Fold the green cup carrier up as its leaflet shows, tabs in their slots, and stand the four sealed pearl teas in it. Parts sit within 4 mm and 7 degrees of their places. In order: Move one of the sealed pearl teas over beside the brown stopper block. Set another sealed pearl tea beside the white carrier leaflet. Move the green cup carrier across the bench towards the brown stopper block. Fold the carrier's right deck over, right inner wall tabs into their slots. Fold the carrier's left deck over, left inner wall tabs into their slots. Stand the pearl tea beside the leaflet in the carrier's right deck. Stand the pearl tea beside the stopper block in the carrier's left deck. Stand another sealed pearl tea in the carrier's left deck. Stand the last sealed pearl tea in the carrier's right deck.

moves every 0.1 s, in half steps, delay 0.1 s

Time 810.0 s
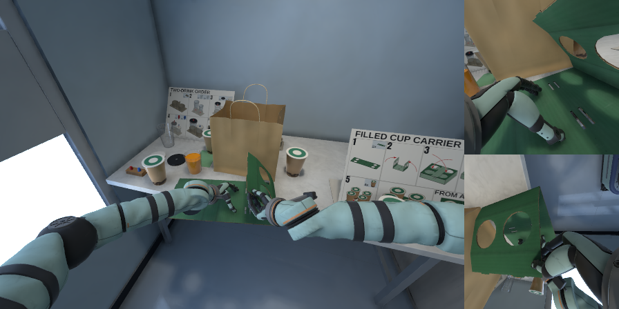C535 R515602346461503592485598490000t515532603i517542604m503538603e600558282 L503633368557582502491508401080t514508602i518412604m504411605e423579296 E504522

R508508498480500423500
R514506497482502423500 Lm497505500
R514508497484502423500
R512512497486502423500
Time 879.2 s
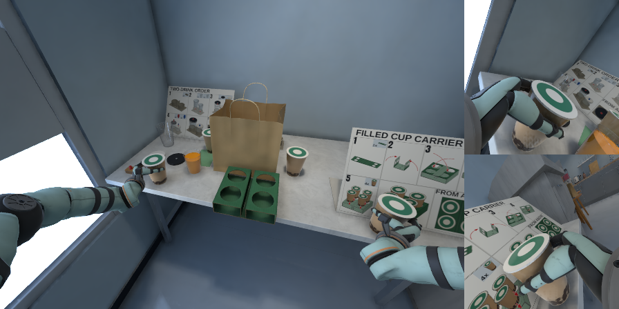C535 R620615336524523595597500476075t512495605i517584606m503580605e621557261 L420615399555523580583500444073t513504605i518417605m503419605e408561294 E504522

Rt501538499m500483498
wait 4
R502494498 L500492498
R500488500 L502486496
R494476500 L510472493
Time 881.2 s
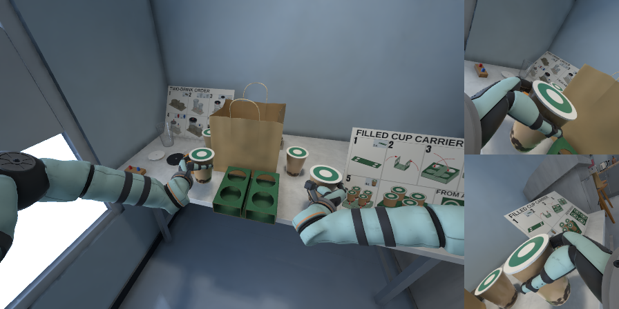C535 R569598356502523597600500498072t511495605i517581606m503579606e601557280 L476597381567523571572500431072t512504605i517418606m502420605e417543298 E504522

R414482569500478502500 L608494498500514500500e577520516
R413490567502474500500 L597500521500518498500e579524512
R413498565502468500500 L580504534500520498500
R417500563500466500500 L554500533500516500500
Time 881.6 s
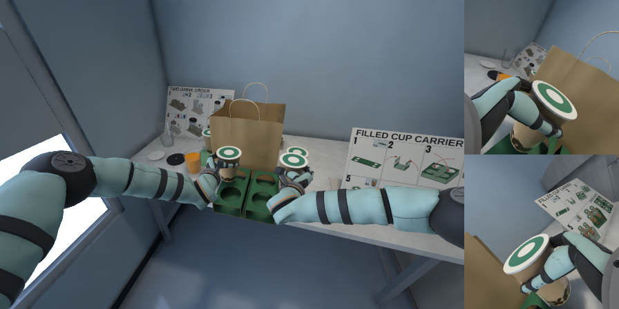C535 R549597371485522596599500515072t511495605i517581606m503579606e586555288 L499597385575523562564500423072t512504605i517418606m502420605e433545301 E504522

R425498554500470500500 L531498524500510500500
R446498535500478500500 L511494509502506500500
R467496520500484500500
R486494507
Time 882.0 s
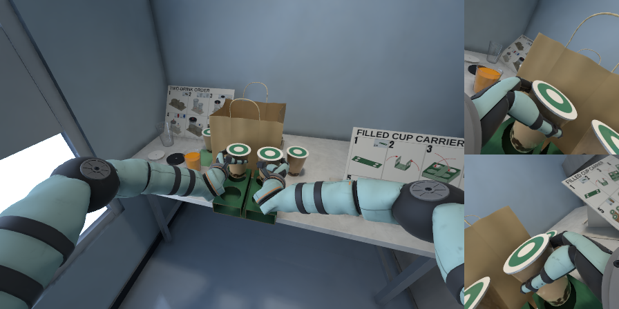C535 R534598381467522592594500533072t511495605i517581606m503579606e575555291 L505598389579523557558500419072t512504605i517418606m502420605e441549302 E504522

hold
hold
R502496496
hold
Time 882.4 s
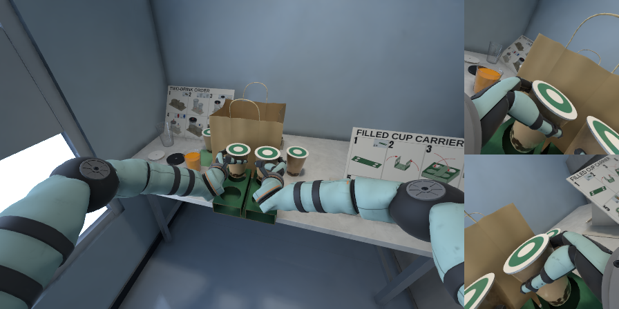C535 R532598382465523591594500535072t511495605i517581606m503579606e574555291 L505598389579523557558500419072t512504605i517418606m502420605e441549302 E504522

R500494494
hold
Rt505537500
hold
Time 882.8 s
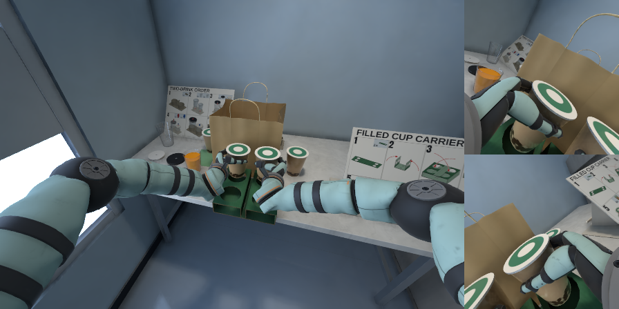C535 R533598382465523591593500535072t511495605i517581606m503579606e574555291 L505598389579523557558500419072t512504605i517418606m502420605e441549302 E504522

L498494496
hold
R502498494502500500500 L498498496
R504504492 L496504494504500498500
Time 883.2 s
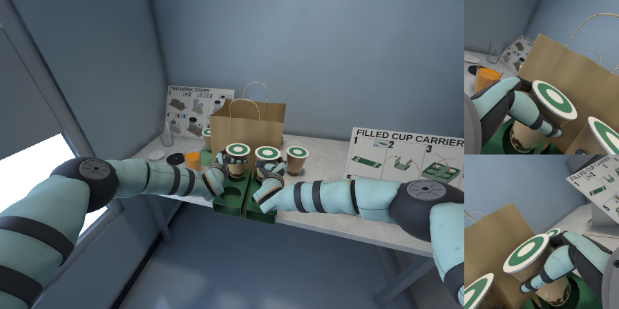C535 R533598382465522591593500535072t512495605i517581606m503579606e574555291 L505598389579523557558500419072t512504605i517418606m502420605e441549302 E504522

R503518490504500502500 L496520492504500496500t504460499
R503534490504500502500t503536501 L496536494504500494500
R504542494 L496544494
R504546496502500500500 L496546494
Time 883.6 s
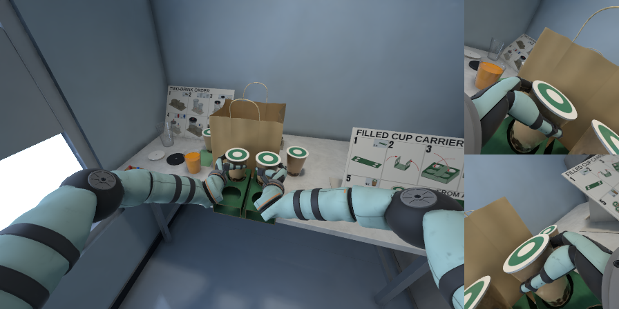C535 R534605381465520592593500536072t512495605i517581606m503579606e574559291 L504605389580519557558501419072t512504605i517418606m502420605e441555302 E504522

R500540494 L500538494
R500528494t503532501i500479502m501486499 L500526496t503464499i500525501m501514499
R500516494t501514502i500491501m500493500 L500512496t501484502i500511502m501506500
R500506496t500499500i500499500m500501500 L498504496t500501500i500500501m500499500
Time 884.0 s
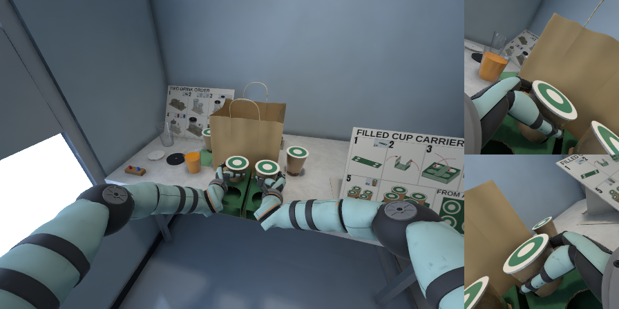C535 R534614381465520592593500536073t512495605i517581606m503579606e571566290 L504613389580518557558501419072t512504605i517418606m502420605e443563301 E504522

R500500496i500501500 Li500499500
Rt500499500i500502500m500502500 Lt500501500i500500501m500498500
Ri500501500m500502500 Li500502500m500498500
Rt500499500m500504500 Lt500501500i500499500m500496500
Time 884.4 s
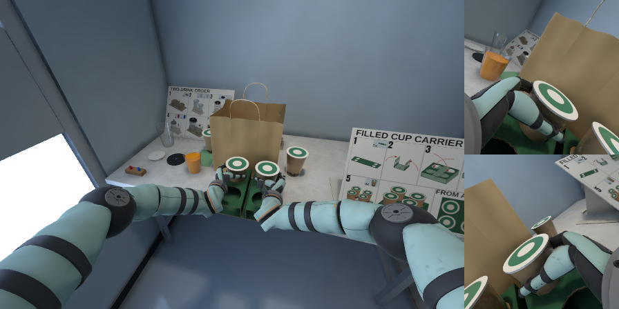C535 R534614381465519592593500536080t512491604i517586605m503581606e570567291 L504614389580518557558501419080t512509604i517413605m502418605e444565301 E504522

Ri500501500m500508500 Li500498500m500493500
Rt501499500i501503499m501507500 Lt500502500i500497500m501494500
Ri501503499 Lt501501500i501499500
Ri501504499 L498494496i501499500
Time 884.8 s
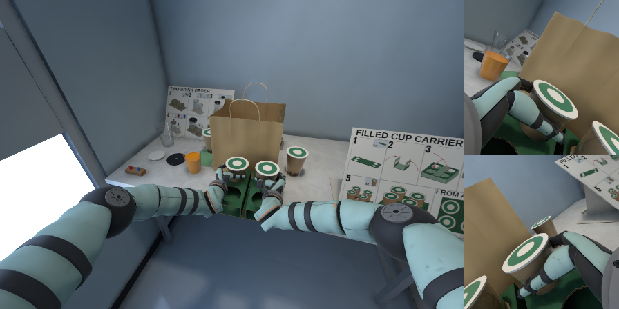C535 R534615381465520592593500536081t513489603i517587605m503588606e570567291 L504614389580519557558501419080t512511603i517411604m503411606e444565301 E504522

R501494490 L487492489
R505492480i500501500 L475490481
R512488463 L458484470
R517484447 L444482463
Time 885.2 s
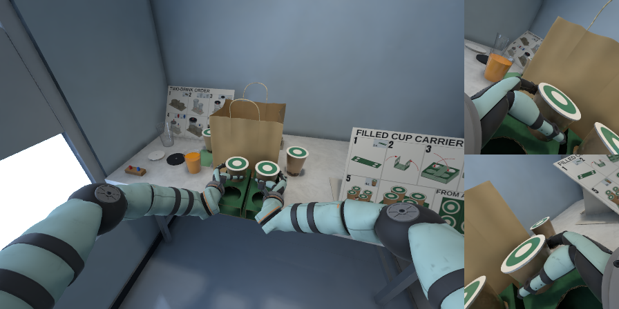C535 R535614378465520592593500536081t513489603i518590604m503589606e572567291 L500613386580519557558501419080t513510603i518411604m503411606e440563301 E504522

R526482434500498500500e553480485 L430480464500502500500
R536484428500496500500e561478481 L414478469500506500500
R554486423500490498500 L397476480500512500500
R572490420500484498500 L381476490500518502500
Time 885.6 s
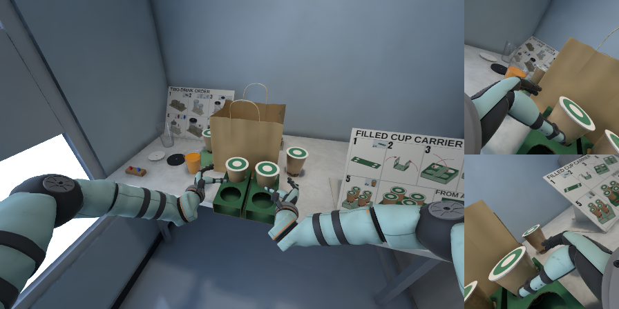C535 R542612364463520591593500538081t513489603i518588605m503589606e585563288 L484610379581519555556501417080t513511603i518411604m503411606e423556300 E504522

R586490421498478500500 L372472497500520502500e412466469
R590490423498476500500 L366474497498520502500e420472464
R575492436498480498500 L366474497498520502500e426482460
R552494455500486498500 L366474499498522502500e440488463
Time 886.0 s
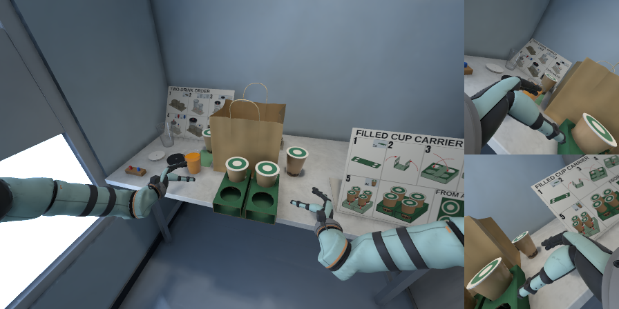C535 R560610349450522584586500552081t513489603i518588605m503589606e606554277 L456605377588520543544501410080t513511603i518411604m503411605e404548292 E504522

R529498474500492500500 L368478499498520502500e456492470
L376480499498518504500e467502478
L402480497498516502500e479508485
L434486498498512502500e492510494
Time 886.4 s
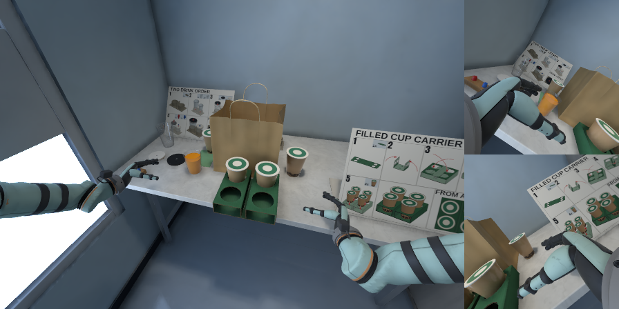C535 R566610345446522581583500556081t513489603i518588605m503589606e613550271 L429601376593522530531500405080t513511603i518411604m503411605e393546284 E504522

L466490496
L490494497500502500500
hold
hold
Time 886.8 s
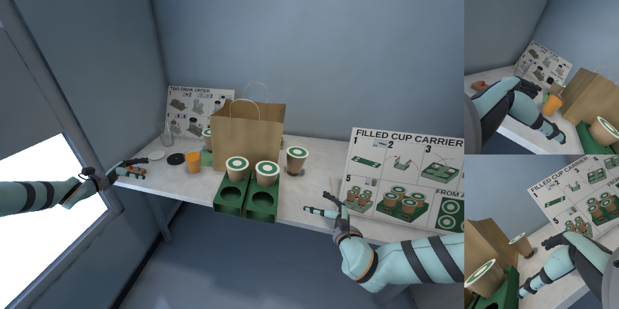C535 R566610344446522581583500556081t513489603i518588605m503589606e613550271 L422599375594523526527500404080t513511603i518411604m503411605e391546283 E504522

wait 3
R502496500 L504494500
hold
L502496498
hold
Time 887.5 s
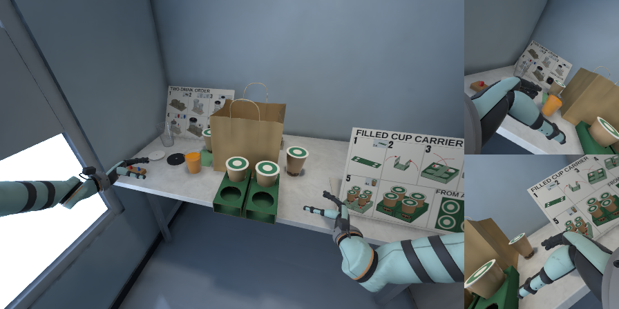C535 R566610345446522581583500556081t513489603i518588605m503589606e613550271 L423599375594523526527500404080t513511603i518411604m503411605e391546283 E504522

hold
B501501499
B506505495
B515512489
B524519481
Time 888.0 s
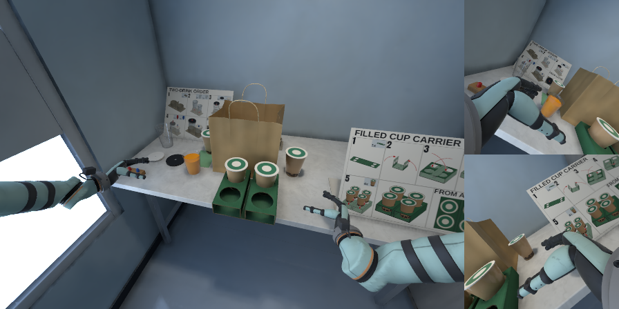C535 R565609345446522581583500556081t513489603i518588605m503589606e612550272 L422598376594523526527500404080t513511603i518411604m503411605e391547283 E504522

B532526475
B539531470
B545535465
B548538462
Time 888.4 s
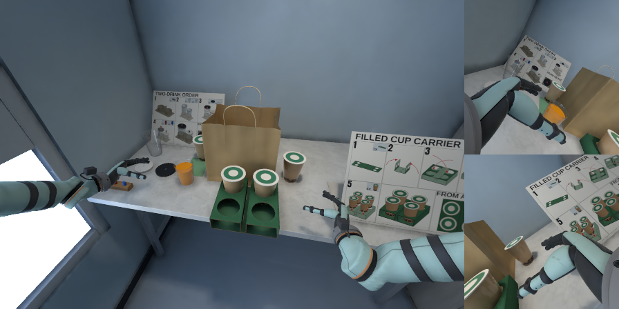C535 R566610345446522581583500556081t513489603i518588605m503589606e614550271 L423599376594523526527500404080t513511603i518411604m503411605e393547280 E504522

B550539461
B551539461
B549538462
B545535464
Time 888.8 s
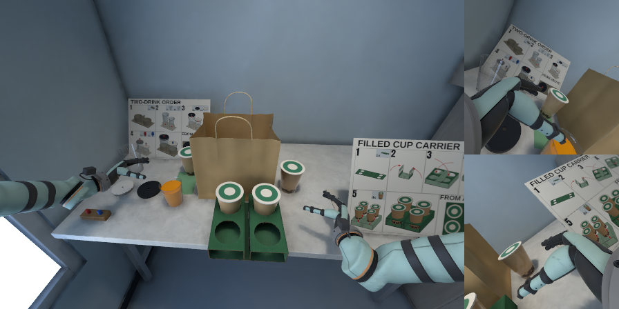C535 R566610345446522581583500556081t513489603i518588605m503589606e614550270 L423599375594523526527500404080t513511603i518411604m503411605e393547279 E504522

B541532468
B534527474
B525520480
B516513487
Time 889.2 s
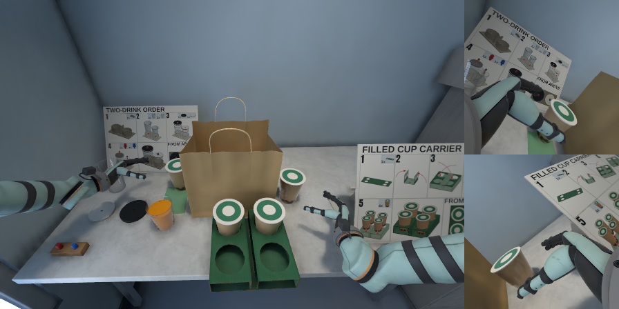C536 R566610344446523581583500556081t513489603i518588605m503589606e614549269 L423600375594523526527499404080t513511603i518411604m503411605e392546279 E504522

hold
hold
hold
hold
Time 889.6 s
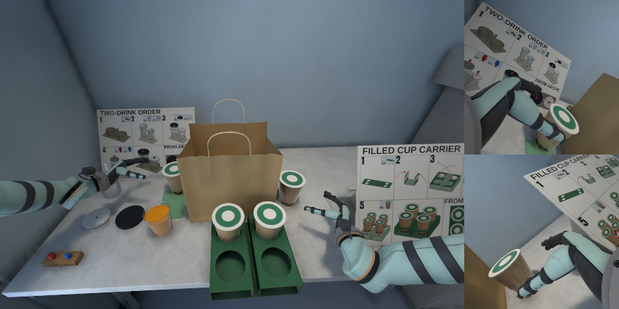C535 R566609344446522581583500556081t513489603i518588605m503589606e613550271 L423599375594523526527500404080t513511603i518411604m503411605e391546283 E504522

R498500504
hold
hold
hold
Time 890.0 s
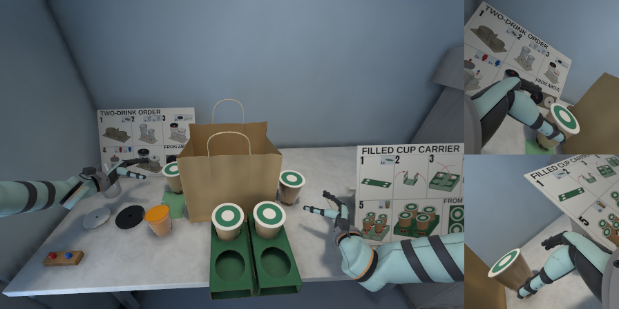C535 R566610345446522581583500556081t513489603i518588605m503589606e613550271 L423599375594523526527499404080t513511603i518411604m503411605e392547283 E504522

R498498504 L506504498
R493502514 L510518501
R485508527 L518536507
R480512539 L525546513
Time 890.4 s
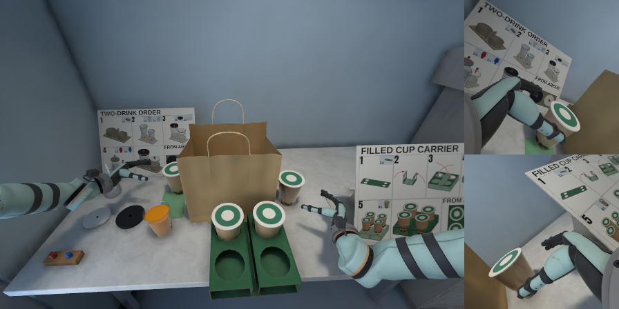C535 R564610348446522581583500556081t513489603i518588605m503589606e612550272 L424602376594523526527500404080t513511603i518411604m503411605e392549284 E504522

R475512547 L537546514
R471508550 L549536513502498500500
R471506550 L559524513
R471504548 L565514511
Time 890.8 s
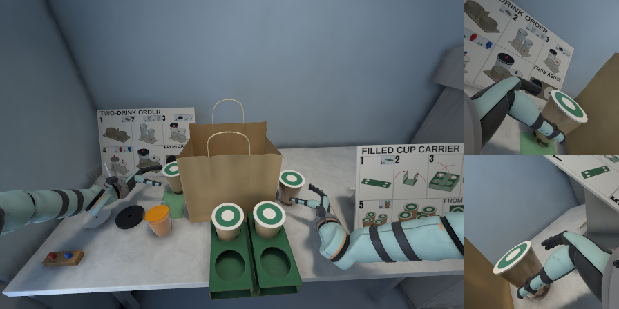C535 R558613358445522581583500556081t513489603i518588605m503589606e605554278 L433612380594523527527500404080t513511603i518411604m503411605e398557288 E504522

R474502539 L557506509
R482500529 L544500508
R489496519 L530498504500500500500
R492496508 L518496501
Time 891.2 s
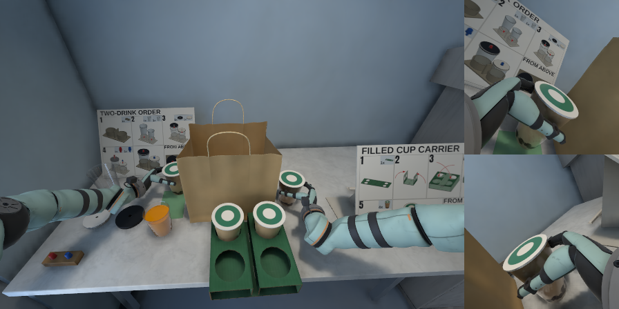C535 R553615366446522581583500556081t513489603i518588604m503589606e597556283 L444614383594523527527500404080t513511603i518411604m503411605e404560291 E504522

R496496502
L504494496
hold
hold
R500496498
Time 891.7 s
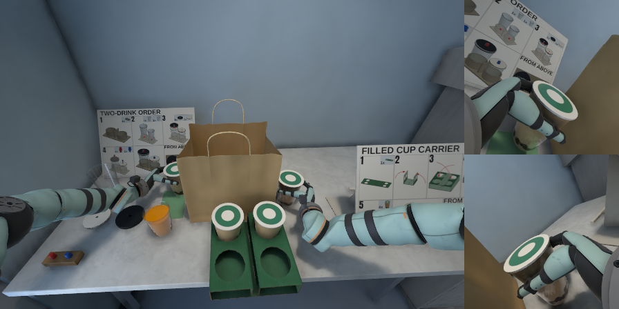C535 R552614367446522581583500556081t513489603i518589604m503589606e596557284 L445614383594523527527500404080t513511603i518411604m503411605e405561292 E504522

Ri500501499 L504496498
R500496502 L506496498
R498496504 L506496498
Ri501503499 L506496500i499500500
R498496500
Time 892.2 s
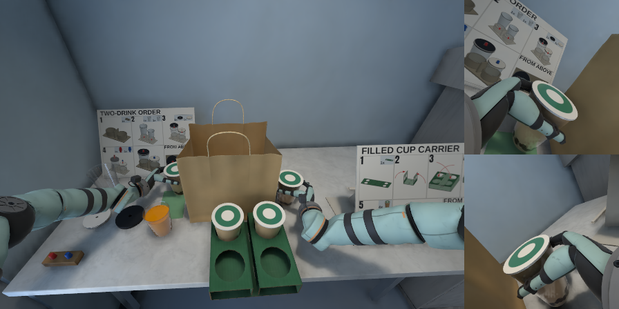C535 R552614368446522581583500556081t513489603i517587605m503589606e595557284 L446614384594523527527500404080t513511603i518411604m503411605e405561292 E504522

hold
Ri500501499
Ri500497501m500498499 Li501503501m500503500
Ri499495501m500495499 Li501505501m500505500
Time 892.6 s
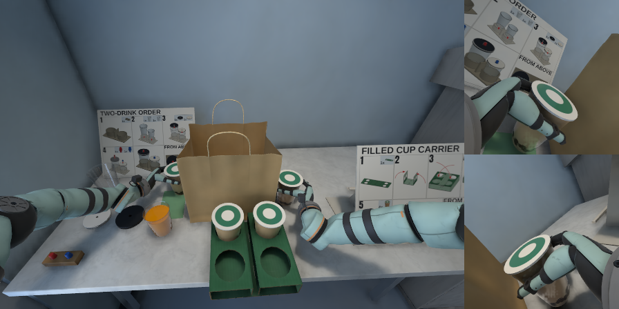C535 R551614368446522581583500556081t513489603i518589604m503589606e595557284 L446614384594523527527500404080t513511603i517411604m503411605e406561292 E504522

Ri500499500m500496500
Rm500494500 Li500501500m500504500
R500498498m500494500 Li500499500m500504500
Lm500505500
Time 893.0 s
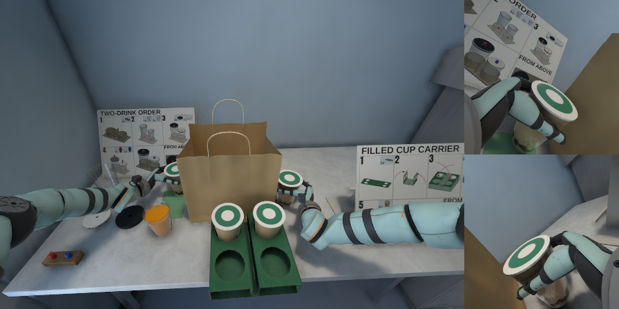C535 R551614368446522581583500556081t513488603i518585605m503584605e595557284 L446615384594523527527500404080t513511603i518415605m503416605e406561292 E504522

Rm500495500 Lm500505500
Rm500495500 L502496498m500505500
Rm500495500 Lt500492503i500506502m500502500
Rt500510503i499497501m500498500 Lt500475504i499517503m500506500
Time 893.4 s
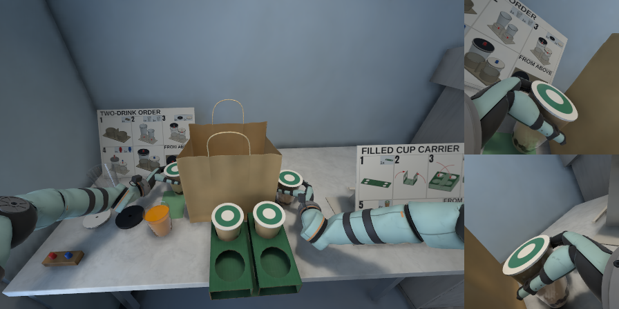C535 R551614368446522581583500556081t513488603i518585605m504578605e595557284 L446615384594523527527500404080t513511603i518414605m503420605e406561292 E504522

Rt500526505i499487503m500493500 Lt501460502i499526502m500512499
Rt501541503i499477503m500488499 Lt501457501i499529501m500514499
Rt501542501i499474502m500485498 Lm500515499
Rt501542500i499473501m500482498 Li500525501
hold
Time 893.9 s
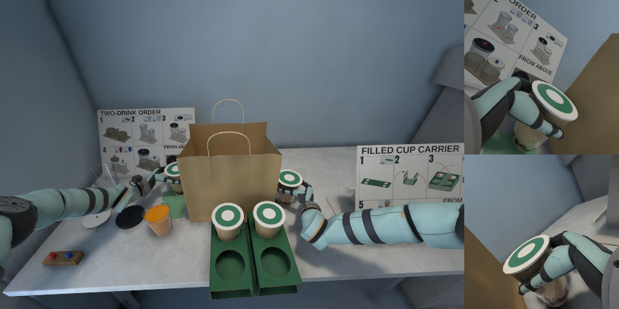C535 R551614368446522581583500556072t513494605i517580607m503578605e595557284 L446615384594523527527500404072t513505605i517419606m503421606e406561293 E504522

Ri500476501
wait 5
R502494498 L502492496
R502490498 L500486494
R504480492 L489476489
R505468480500498500500 L473468481500498500500
